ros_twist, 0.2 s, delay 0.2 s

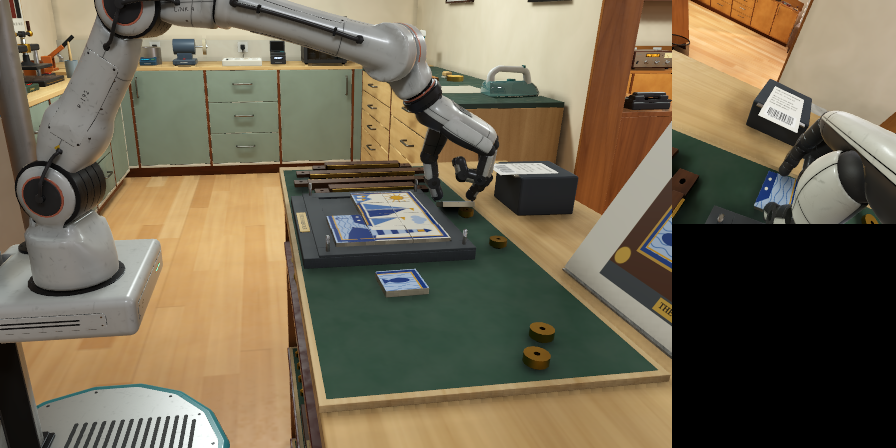R 772 -75 47, 2 19 -98, 99 -11 0, 24, tips 21 35 176, 22 98 178, 8 62 106, -14 57 94, -30 55 85. Base. Camera 428 -999 346, 12 93 -36, 99 -13 1

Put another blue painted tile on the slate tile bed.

twist: {linear: {x: -0.002, y: 0.000, z: -0.002}, angular: {x: 0.00, y: 0.00, z: 0.00}}
gripper: {position: 0.015}
thumb: {thumb_x: 0.000, thumb_y: 0.000, thumb_z: 0.000}
index: {index_x: 0.001, index_y: 0.013, index_z: -0.001}
middle: {middle_x: 0.000, middle_y: 0.000, middle_z: 0.000}
ring: {ring_x: 0.000, ring_y: 0.000, ring_z: 0.000}
little: {little_x: 0.000, little_y: 0.000, little_z: 0.000}
cmd_vel: {linear: {x: 0.000, y: 0.000}, angular: {z: 0.00}}
